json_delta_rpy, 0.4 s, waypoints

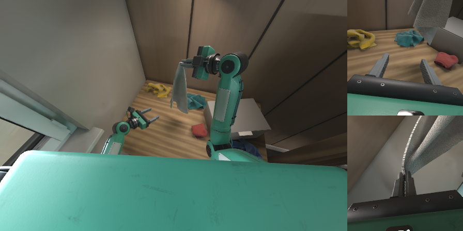R 586 -18 1282, 57 73 -38, -69 17 -71, 4. L 508 152 985, 69 -64 -34, -68 -73 0, 70. Base. Head 3 58. Camera 123 5 1591, 53 3 -85, 5 -100 0

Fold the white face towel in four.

{"right": {"position": {"x": 0.0, "y": 0.0, "z": 0.1}, "grip": 0.05}, "head": {"pan": -0.1, "tilt": 0.0}}
